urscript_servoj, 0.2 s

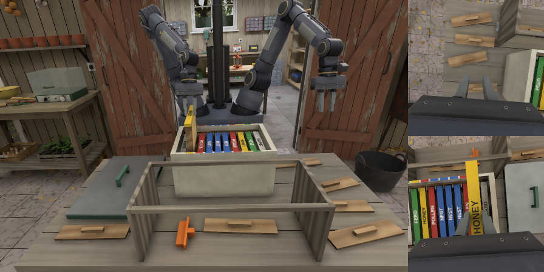R joints -10 7 18 127 -43 45 55, 375 -130 332, 35 0 -94, 0 -100 0, 25. L joints 23 4 -2 106 -15 48 -20, 406 409 342, 26 0 -97, 0 -100 0, 27. Torso joints 557. Base. Camera 1251 -23 639, -90 -6 -43, -4 100 -5
servoj([-0.1703, 0.1241, 0.3197, 2.2171, -0.7553, 0.7823, 0.9673]) # right
rq_move(197) # right
servoj([0.4049, 0.0719, -0.0383, 1.8508, -0.2549, 0.8385, -0.3518]) # left
rq_move(192) # left
set_torso([0.557])
set_base([0.000, 0.000, 0.0000])

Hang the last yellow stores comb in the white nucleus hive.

servoj([-0.1812, 0.2533, 0.2500, 2.2989, -0.9778, 0.6331, 1.1780]) # right
rq_move(255) # right
servoj([0.4054, 0.0715, -0.0386, 1.8515, -0.2545, 0.8379, -0.3527]) # left
